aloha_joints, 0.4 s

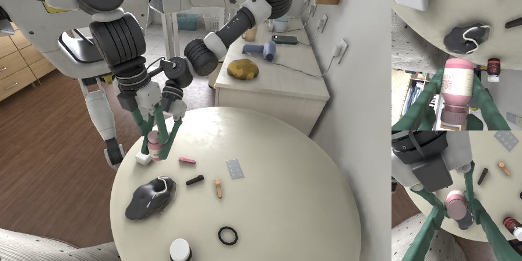R joints 141 1 -105 95 -69 16 -114, 520 31 200, -1 9 -100, 88 48 3, 51. L joints -57 147 53 128 2 -44 93, 529 19 137, 52 -62 -59, 77 64 0, 40. Torso joints 342. Camera 912 -49 570, -64 34 -69, 49 87 -2
[-0.988, 2.561, 0.925, 2.234, 0.027, -0.762, 1.617, 0.32, 2.459, 0.019, -1.832, 1.653, -1.199, 0.279, -1.985, 0.41, 0.342]

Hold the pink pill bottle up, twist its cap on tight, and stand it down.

[-0.986, 2.559, 0.925, 2.237, 0.026, -0.762, 1.618, 0.25, 2.527, -0.076, -1.917, 1.599, -1.187, 0.354, -2.422, 0.41, 0.341]
